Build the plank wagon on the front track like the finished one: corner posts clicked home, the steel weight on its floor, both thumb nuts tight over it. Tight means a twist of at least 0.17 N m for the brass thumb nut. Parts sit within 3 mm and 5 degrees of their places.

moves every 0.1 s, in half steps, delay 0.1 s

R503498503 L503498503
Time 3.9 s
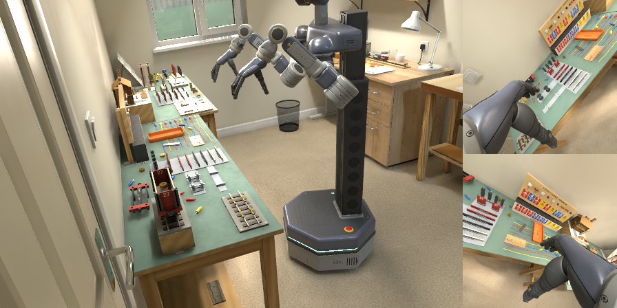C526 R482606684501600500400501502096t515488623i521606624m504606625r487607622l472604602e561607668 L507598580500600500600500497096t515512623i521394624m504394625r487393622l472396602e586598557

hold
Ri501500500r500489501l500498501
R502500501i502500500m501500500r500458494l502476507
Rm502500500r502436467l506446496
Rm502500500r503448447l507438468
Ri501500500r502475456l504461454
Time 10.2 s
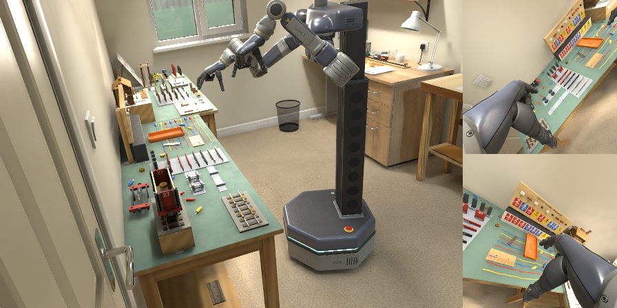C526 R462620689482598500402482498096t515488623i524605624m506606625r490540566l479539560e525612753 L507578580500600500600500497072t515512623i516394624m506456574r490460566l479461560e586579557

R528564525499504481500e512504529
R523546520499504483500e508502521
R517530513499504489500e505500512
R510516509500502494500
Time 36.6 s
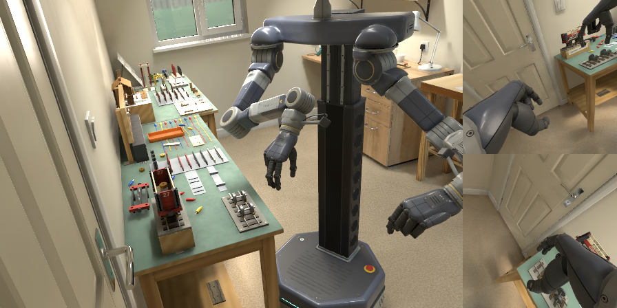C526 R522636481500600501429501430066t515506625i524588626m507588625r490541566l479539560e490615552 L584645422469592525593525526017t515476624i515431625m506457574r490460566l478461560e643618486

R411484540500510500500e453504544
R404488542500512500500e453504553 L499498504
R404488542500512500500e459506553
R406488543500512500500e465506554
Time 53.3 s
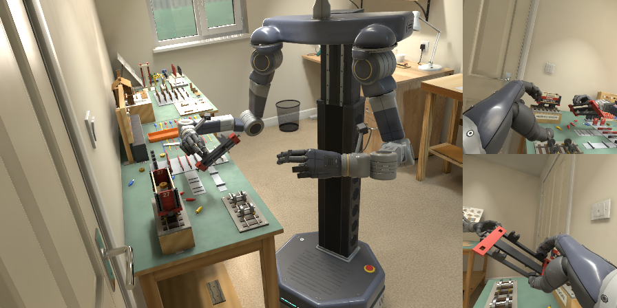C526 R462634530552550431475431432052t515514624i524581625m507581625r490542556l478542551e506643617 L527619475431537563571554546076t515498624i524408626m506408625r490460566l479461560e619643514

R512486487490496472500 L437474563517500520500e470512537
R515486486489496474500 L437478563516500517500
R514486488487496473500 L438482561514500515500
R512484487488496471500 L438488561511500512500
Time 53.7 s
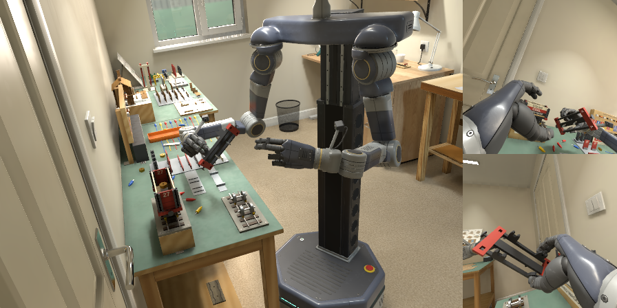C526 R465631527563531429462432437052t515514624i524581625m507581625r490542556l478542551e507643615 L512613489428519567564556552076t515498624i524408626m506408625r490460566l479461560e613646522

R513484485490496472500 L440494559508500509500
R515486486489496474500 L441500558505500506500
R515486486487496473500 L444506554
R515486486489496474500 L450508550501498502500
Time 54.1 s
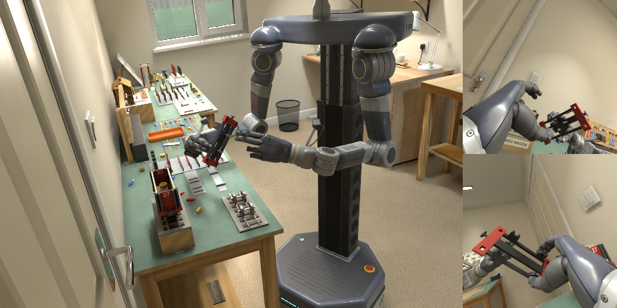C526 R467627524570511429450436441052t515514624i524581625m507581625r490542556l478542551e510644612 L498611502428510568561557556076t515498624i524408626m506408625r490460566l479461560e610647524

R514488488490498476500 L458506544
R511490493493498481500 L469506533
R507492496495498488500 L481504521
Rt503530493m499484496r500501500 L493500510
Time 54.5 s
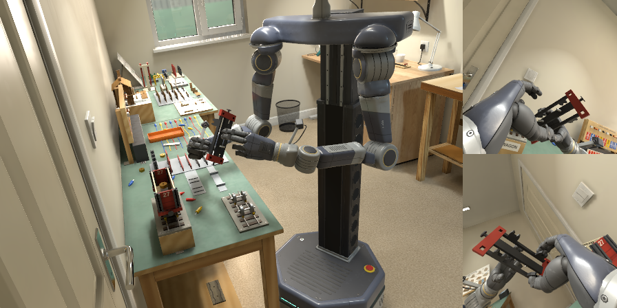C526 R470624521572493431440442444052t515514624i524581625m507581625r490542556l478542551e513645610 L488613512427509568560557556076t515498624i524408626m506408625r490460566l479461560e609646520

hold
hold
hold
hold
L504500499e503498490
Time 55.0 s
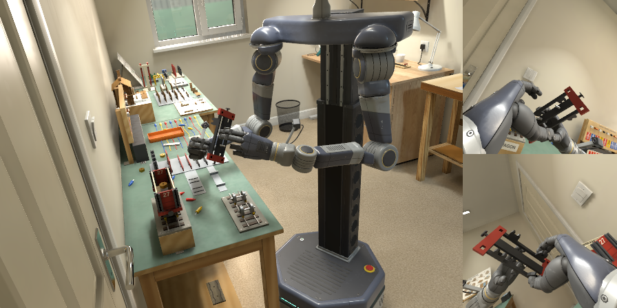C526 R470623521572491431439443445052t516514624i523581625m506581625r490543556l478542551e513645610 L487613513427509568560557557076t515498624i524408626m506408625r490460566l479461560e608646519

R504498499 L505500497e505498491
Le501498496
L504498501
hold
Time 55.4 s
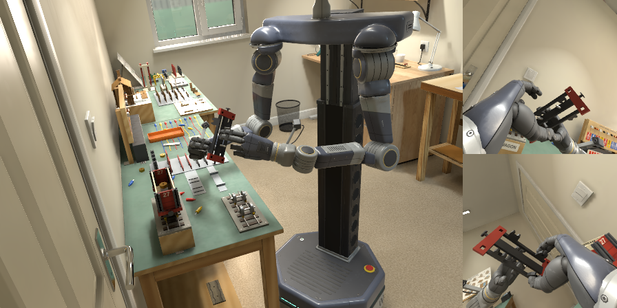C526 R470623521572491431440443445052t516514624i523581625m506581625r490543556l478542551e513645610 L487613512427509568559557557076t515498624i524408626m506408625r490460566l479461560e609646519

hold
L490500514t500498500i500499500
L477502527t500489500i500504500m500505500r500500499l500500499
L472502531t500497500i500503500m500503500
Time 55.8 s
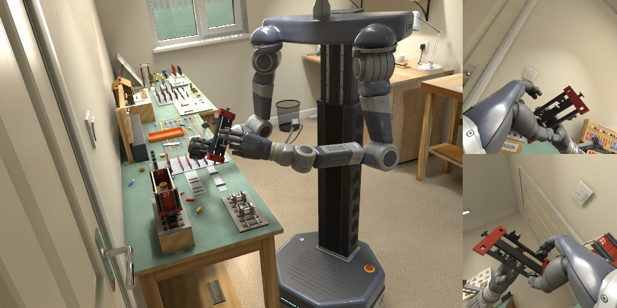C526 R471623521572491431440443445052t516514624i523581625m506581625r490543556l478542551e513645610 L486613514427509568560557556075t515498624i524407626m506408625r490460566l479461560e609646518

L475502528501500498500t500489500i500505500m500506500
L479502523t500504500i500501500m500499500
L484502518m500499500r500500501
L493500510i500499500
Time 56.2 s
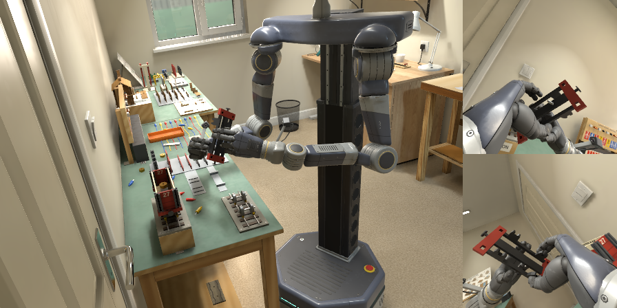C526 R470623521572491431440443445052t516514624i523581625m506581625r490543556l478542551e514645610 L480614520428509568560556556064t515491624i524412626m506412625r490460566l478461559e606645514

L499498504
hold
hold
Lt500495500i500503500m500504500
Lt500494500i500504500m500505500
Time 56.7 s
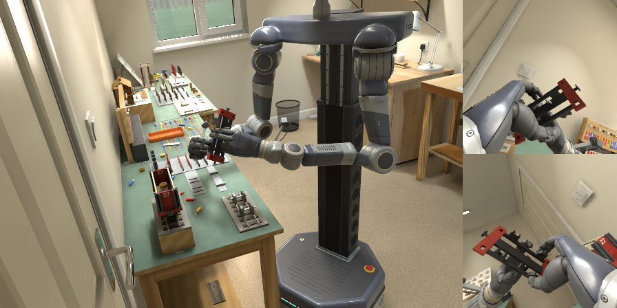C526 R470623521572491431440443445052t516514624i523581625m506581625r490543556l478542551e514645610 L479614521427509568560556557070t515496624i524411626m506411625r490460566l478461559e605645513

Li500504500m500505500
Lt500495500i500504500m500505500
Lt500495500i500504500m500505500
Li500504500m500505500
Lt500501500i500505500m500499500
Lt500496500i500502500m500502500
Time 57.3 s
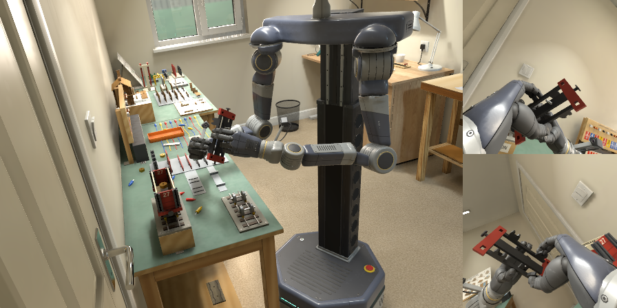C526 R470623521572491431440443445052t515514624i523581625m506581625r490543556l478542551e514645610 L479614520427509568560556557056t515489624i524418626m506417625r490460566l478461559e605645513

Lt501484498i499506499m500507498r500500497l501500498
Lt502473495i499511498m500513497
Lt502470494i499514498m500514497r500500497l501499497
Lt502470494i499515498m499516497r500500497
Lr500500497l501500498
Li499515498r500500497l500500498
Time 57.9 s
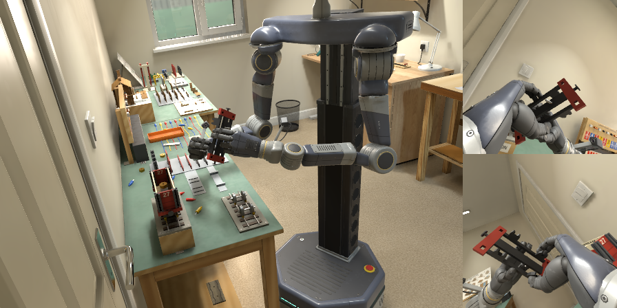C526 R470623521572491431440443445052t516514624i523581625m506581625r490543556l478542551e513645610 L479614521427509568560556557052t515486624i524419625m507419625r490460563l479460556e605645513

Lr500500497l500500498
Rt501523496i500489499m499488498
Rt500508499i500496500m500496499 Lr500499497l500499498
Rt500499500i500501500m500501500
Rt500498500i500502500m500502500
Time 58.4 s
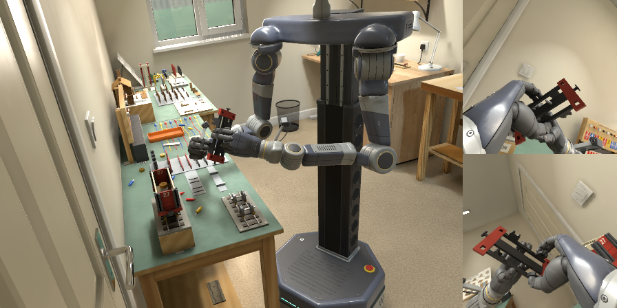C526 R470623521572491431440443445053t516513624i524582625m506581625r490543556l478542551e513645610 L479614521427509568560556557052t515487624i524419625m506419625r490459558l479460553e605645513

Rt500497500i500503500m500503500 Lr500499498l500499498
Rt500497500i500504500m500504500
Rt500488500i500511500m500511500r500498503l500500503
Rt500490500i500508500m500508500r500497504l500499503 Lr499498499
Rt500493500r500498506l501498506
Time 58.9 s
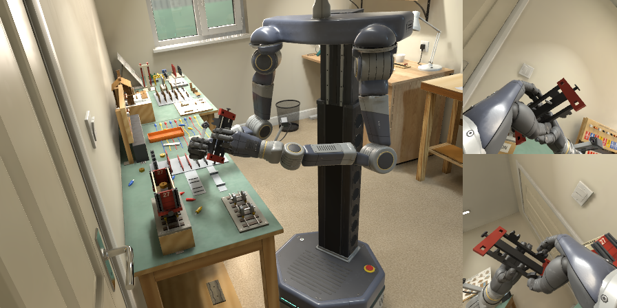C526 R470623521572491431440443445065t515507625i524588626m506587625r490543557l478541551e514645610 L479614521427509568560556557052t515487624i524419625m506419625r490458556l478458551e605645513

Rt500499500l500499504
Rl500500503
Rr500500502l500500502
Rr500500502
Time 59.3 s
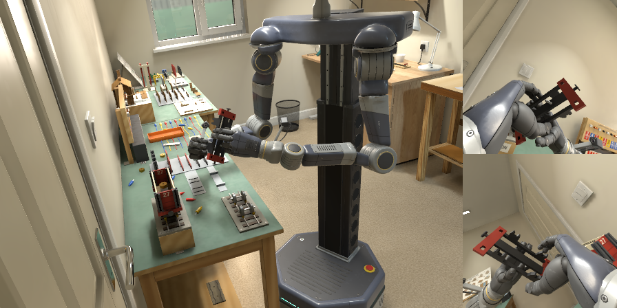C526 R470623521572491431439443445076t515501625i524593625m506592625r490540563l478540557e514645610 L479614521427509568560556557052t515487624i524419625m506419625r490457556l478458551e605645513

Rr500500502
R501500502r500500502l501500501
R487502515
R472502531e477494514
R463502541502500501500l500499501
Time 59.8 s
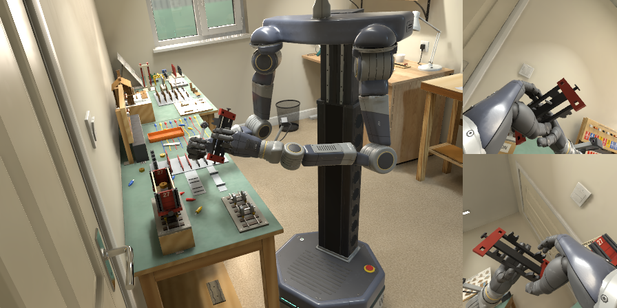C526 R468624523572491431440443445076t515501625i524593625m506592625r490540566l479540559e513645610 L479614520427509568560556557052t515487624i524419625m506419625r490457556l478458551e605645513

R460504544503500503500
R470502537508500507500
R488500528516500511500 L504500501498500499500
R497498524525502516500 L504500499495500496500
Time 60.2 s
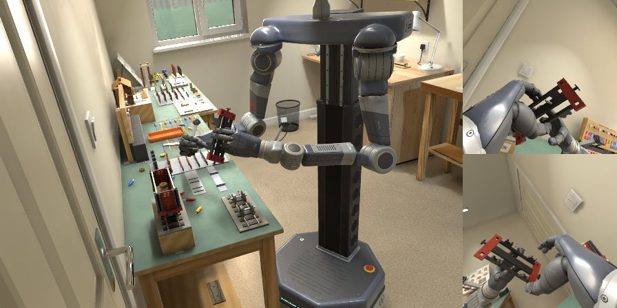C526 R461625531572497430441444442076t515501625i524593625m506592625r490540566l478539560e508644614 L479614521427509568560556557052t515487624i524419625m506419625r490457556l478458551e605645513

R501496525529502521500 L507502496490500491500
R501496525531502522500e488492528 L508506494486500483500e515480438
R501498523532500520500 L509512492482498478500
R500498521528500519500 L509512490482498478500e519448389
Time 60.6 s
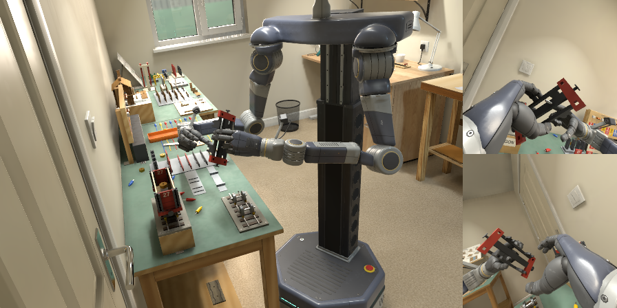C526 R460625537569522432448450431076t515501625i524593625m506592625r490540566l478539560e507642618 L480616520429522567565555552052t515487624i524419625m506419625r490457556l478458551e607643506

R501498519524502518500 L511510491483500480500e510450409
R503496520524502518500 L510508495484500483500
R504496522528500519500 L508508494483498480500
R501498523530502519500 L509510492480498475500
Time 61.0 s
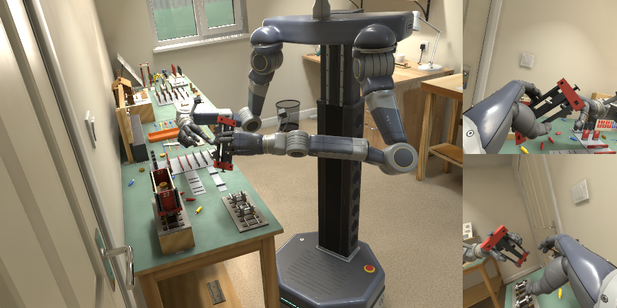C526 R460626541564544438454458422076t515501625i524593625m506592625r490540566l478539560e504641623 L482619518433541562573551545052t515487624i524419625m506419625r490457556l478458551e609634489

R501498523529502521500 L507514490478498475500
R501498523531502522500 L507514490478498475500
R502498521531502522500e474476532 L509514490478498475500
R504498522532500520500 L509514490478498475500
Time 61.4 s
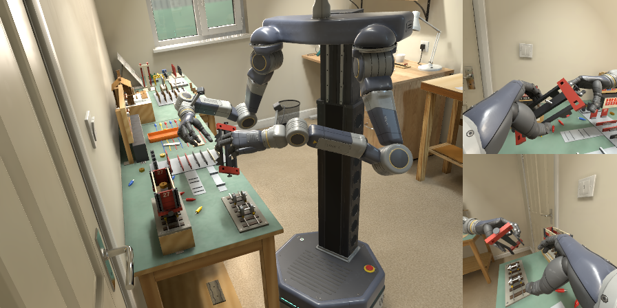C526 R459627547554567450458470414076t515501625i524593625m506592625r490540566l478539560e500637628 L483623515442562553582543539052t515487624i524419625m506419625r490457556l478458551e606635490

R504498522532500520500 L509512492478498477500
R502500521531502522500 L506512493478498477500
R502500521531502522500 L507514492478498475500e470468462
R504502520530502519500 L509514492478498475500e468464461
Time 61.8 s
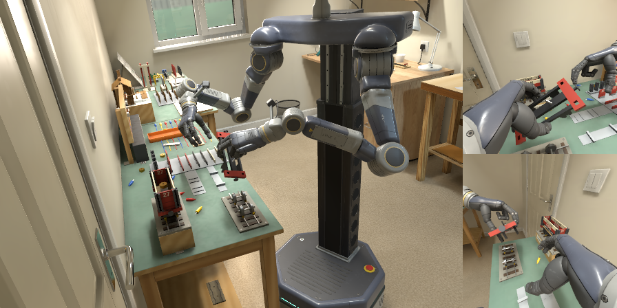C526 R458628552542585468461485409076t515501625i524593625m506592625r490540566l478539560e495632634 L485627513455580540588533534052t515487624i524419625m506419625r490457556l478458551e601632485

R503506518526500518500 L509514492478500475500e467466465
R504518516523500515500 L508514494480500477500e463466470
R503536511516500511500 L506514493480498477500
R502546507508500507500 L506516493478498475500
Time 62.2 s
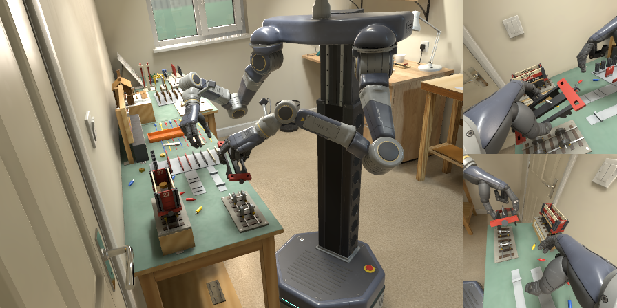C526 R458631556531594485461498408076t515501625i524593625m506592625r490540566l478539560e491628638 L487631510470592526593521530052t515487624i524419625m506419625r490457556l478458551e593624477

R503542503505500504500 L506514493478498475500
R504530501 L508518494480500475500t501470493m500515496
R502514501 L508524494480500477500
L506536493481498480500
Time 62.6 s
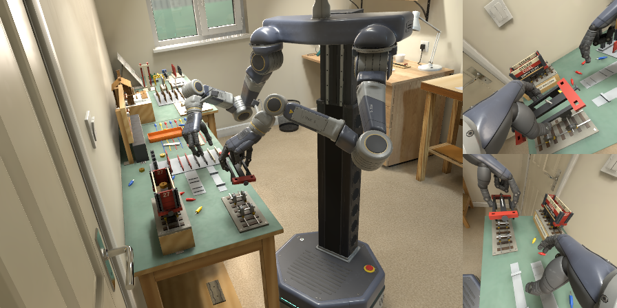C526 R458640557529595488461500408076t515501625i524593625m506592625r490540566l478539560e496631637 L488636508489599510596508529052t515486624i524419625m506419625r490457556l478458551e584617473

L506554495486498483500e483494501
L505568497489500488500e496506507
R504498499 L502572499493500494500e509520513
L504566499e514524515
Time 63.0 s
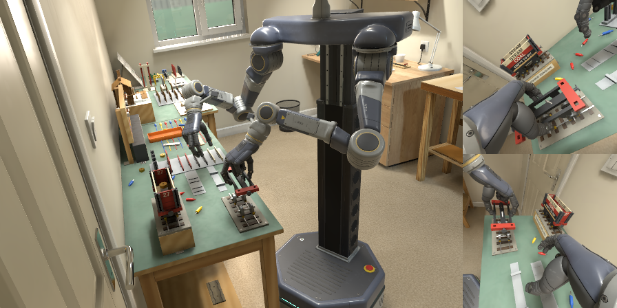C526 R458640557529595488461500408076t515501625i524593625m506592625r490540566l478539560e496631637 L489649507500600500596500529052t514486624i524419625m506419625r490457556l478458551e580616474

L504548499
L502530501
L502512501
hold
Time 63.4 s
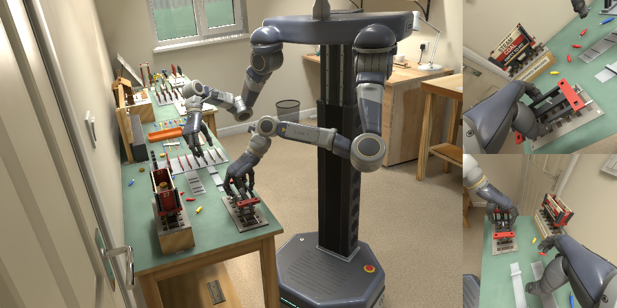C526 R458640557529595488461500408076t515501625i524593625m506592625r490540566l478539560e496631637 L489659507500600500596500529052t514486624i524419625m506419625r490457556l478458551e583620476

hold
L502504501498500499500
L502512501498498499500
L502516501
L502514501
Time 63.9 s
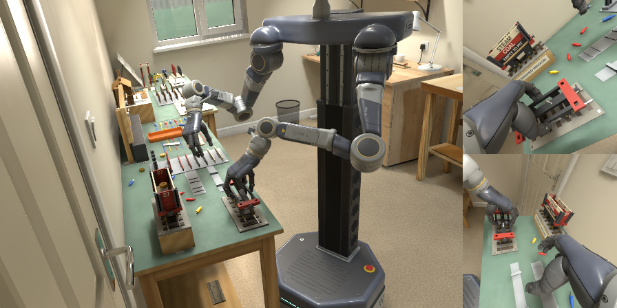C526 R458640557529595488461500408076t515501625i524593625m506592625r490540566l478539560e496631637 L489660507501600499595500530052t514486624i524419625m506419625r490457556l478458551e583621477

L502514501
L502514501
L504508501
hold
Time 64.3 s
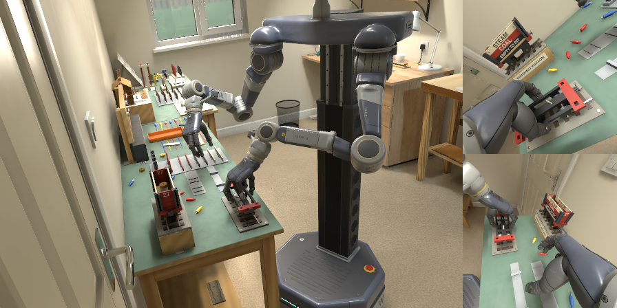C526 R458640557529595488461500408076t515501625i524593625m506592625r490540566l478539560e496631637 L489663507501600499595500530052t514486624i524419625m506419625r490457556l478458551e584622478

hold
hold
Lt501485498i499507500m500508499
Lt501500500i500501500m500501500
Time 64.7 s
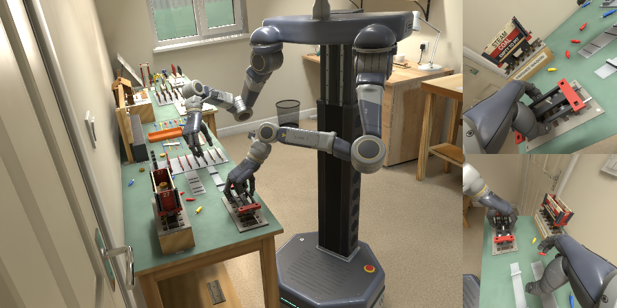C526 R458640557529595488461500408076t515501625i524593625m506592625r490540566l478539560e496631637 L489664507501600499595500530052t514486624i524419625m506419625r490457556l478458551e584622478

Lt500501500i500499500m500499500
Lt500502500i500497500m500497500
Lt500503500i500496500m500496500
Lt500508500i500492500m500492500r500501502l500501501
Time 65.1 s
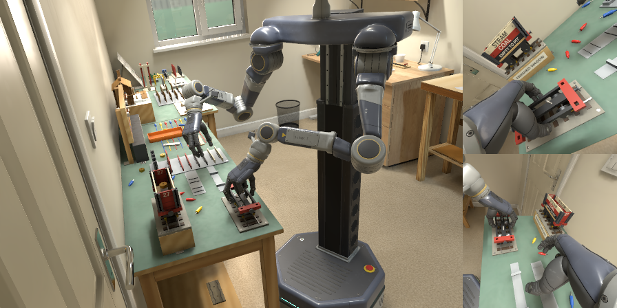C526 R458640557529595488461500408076t515501625i524593625m506592625r490540566l478539560e496631637 L489664507501600499595500530057t515489624i524417625m506417626r490457556l478458551e584622478

Lt500509500i500493500m500493500r501504504l501503503
Lt500506500i500496500m500496500r500501505l501502505
Lt500502500r500501503
Lr500499505l500500502
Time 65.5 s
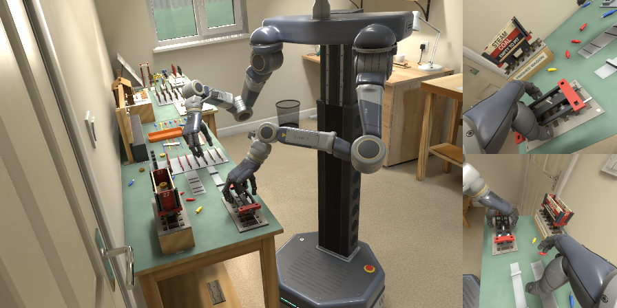C526 R458640557529595488461500408076t515501625i524593625m506592625r490540566l478539560e496631637 L489664507501600499595500530072t515497624i524410625m506410626r490460559l479461554e584622478

Ll500499503
L502498501l500500503
L502486501r500500502
L502468499
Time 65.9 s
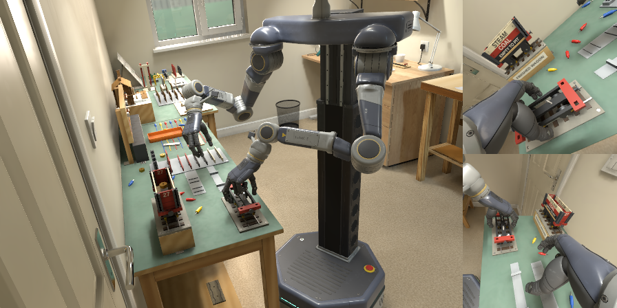C526 R458640557529595488461500408076t515501625i524593625m506592625r490540566l478539560e496631637 L489664507501600499595500530072t515497624i524410625m506410626r490459564l478460557e584622478

L505452497r500501501l501500501e486478485
L507438498r500501501e485472481
L516442488
L533460474501500502500l500500501
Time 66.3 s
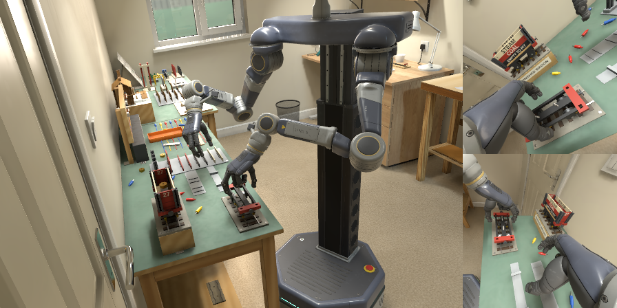C526 R458640557529595488461500408076t515501625i524593625m506592625r490540566l478539560e496631637 L490654506501600499595500530072t515497624i524410625m506410626r490459565l479461559e582618475

L552476457505500506500
L571490444505502506500e599512490
L580496436507502506500e614510496
L583496433506502508500e619510506
